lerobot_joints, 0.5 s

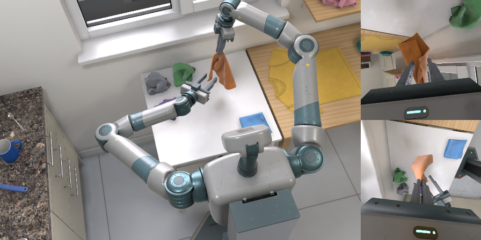R joints 111 20 -90 68 -67 96 142, 692 -79 1132, -1 18 -98, -100 1 2, 5. L joints 76 39 -84 125 19 -45 65, 654 -22 997, 67 -67 -32, 71 71 0, 45. Torso joints 636. Base. Camera -485 254 2536, 52 -5 -85, -22 -97 -8
{"right_j1.pos": 111.2, "right_j2.pos": 19.8, "right_j3.pos": -90.2, "right_j4.pos": 67.9, "right_j5.pos": -66.9, "right_j6.pos": 96.2, "right_j7.pos": 142.2, "right_grip.pos": 4, "left_j1.pos": 75.8, "left_j2.pos": 38.9, "left_j3.pos": -84.3, "left_j4.pos": 124.7, "left_j5.pos": 19.3, "left_j6.pos": -45.1, "left_j7.pos": 65.1, "left_grip.pos": 35, "t1.pos": 635.6, "forward.pos": 0.0, "left.pos": 0.0, "turn_left.pos": 0.0}

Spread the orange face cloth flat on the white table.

{"right_j1.pos": 111.2, "right_j2.pos": 19.8, "right_j3.pos": -90.2, "right_j4.pos": 67.9, "right_j5.pos": -66.9, "right_j6.pos": 96.2, "right_j7.pos": 142.3, "right_grip.pos": 4, "left_j1.pos": 75.8, "left_j2.pos": 38.9, "left_j3.pos": -84.3, "left_j4.pos": 124.7, "left_j5.pos": 19.4, "left_j6.pos": -45.0, "left_j7.pos": 65.1, "left_grip.pos": 24, "t1.pos": 635.6, "forward.pos": 0.0, "left.pos": 0.0, "turn_left.pos": 0.0}
